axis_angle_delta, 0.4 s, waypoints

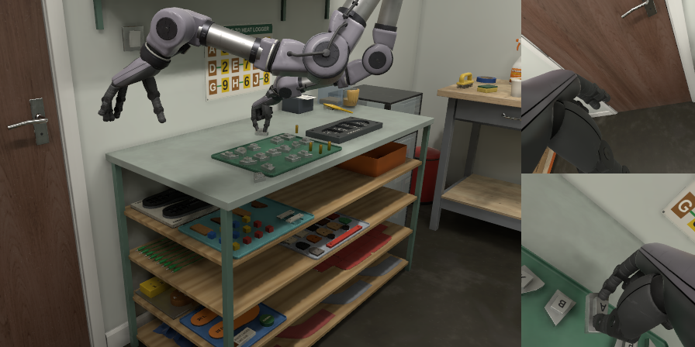R 480 -293 930, 0 1 -100, 88 -47 0, 8, tips 15 30 124, 22 61 126, 5 45 63, -12 43 56, -28 40 51. L 592 426 1133, 0 0 -100, -100 0 0, 96, tips 15 12 123, 26 -105 124, 5 -106 125, -16 -106 122, -40 -102 103. Base. Camera 73 1374 1389, 22 -91 -35, -97 -24 1

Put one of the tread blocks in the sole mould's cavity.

right position: 0.0 -0.1 0.0; rotation: 0.82 -0.55 0.15 0.1; gripper: 0.0; thumb: 0.2 1.0 -0.2; index: -0.1 -0.9 -0.3; middle: 0.0 0.0 0.0; ring: 0.0 0.0 0.0; little: 0.0 0.0 0.0
left position: 0.0 -0.1 0.0; rotation: 0.67 0.70 -0.23 0.1
base: -4.0 -8.6 11.8
